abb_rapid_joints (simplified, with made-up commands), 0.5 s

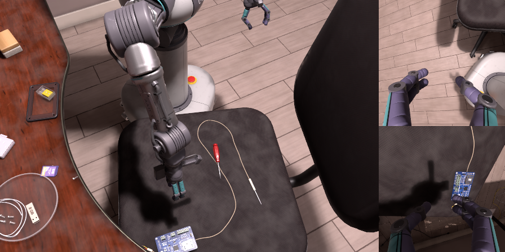R joints 158 45 -45 98 -38 -24 18, 213 -515 609, 7 -24 -97, 70 -68 22, 27, tips 0 -20 96, 8 18 97, -8 18 97. L joints 161 -9 25 134 43 0 11, 290 51 670, 38 -19 -91, -84 -48 -25, 35, tips 0 23 96, 8 -23 97, -8 -23 97. Torso joints 20. Camera 337 -774 1344, -17 51 -85, 95 31 0
T_ROB_R: MoveAbsJ [158.0,44.7,-44.8,98.1,-37.8,-24.2,17.7], v10, fine, tool0;
T_ROB_R: g_MoveTo 26.9;
T_ROB_R: Set_thumb [0.0,-19.7,96.1];
T_ROB_R: Set_index [7.6,18.5,96.7];
T_ROB_R: Set_middle [-7.6,18.4,96.8];
T_ROB_L: MoveAbsJ [160.6,-9.3,24.7,133.6,43.1,-0.1,10.6], v10, fine, tool0;
T_ROB_L: g_MoveTo 34.8;
T_ROB_L: Set_thumb [0.0,23.4,96.1];
T_ROB_L: Set_index [7.6,-22.9,97.0];
T_ROB_L: Set_middle [-7.6,-22.5,97.0];
Set_torso [20.0];

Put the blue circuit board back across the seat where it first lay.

T_ROB_R: MoveAbsJ [164.8,31.6,-53.2,117.8,-35.4,-11.0,24.5], v200, fine, tool0;
T_ROB_R: g_MoveTo 27.0;
T_ROB_R: Set_thumb [0.0,-20.0,96.6];
T_ROB_R: Set_index [7.6,18.7,96.7];
T_ROB_R: Set_middle [-7.6,18.7,96.9];
T_ROB_L: MoveAbsJ [160.5,-9.3,24.7,133.6,43.1,0.0,10.6], v10, fine, tool0;
T_ROB_L: g_MoveTo 34.6;
T_ROB_L: Set_thumb [0.0,23.5,96.1];
T_ROB_L: Set_index [7.6,-22.2,97.0];
T_ROB_L: Set_middle [-7.6,-21.8,97.0];
